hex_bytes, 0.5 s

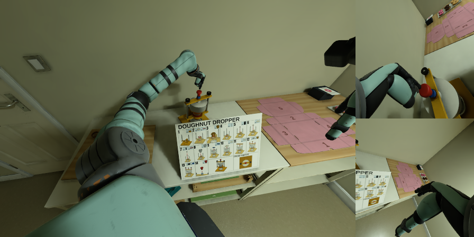R 298 172 159, 0 100 0, 79 0 61, 81, tips 13 -10 103, 18 89 104, 3 90 105. L 113 354 627, 1 100 1, -69 1 -72, 0, tips 17 -37 67, 15 -40 105, 5 -36 63. Base. Head 52 41. Camera 653, -3 69 72, 100 4 0

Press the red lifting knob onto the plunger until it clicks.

7F57F27FB8008008000008008008008008008008008008008088157B0800800800FFF8008008008048257FC800800800800800800800800
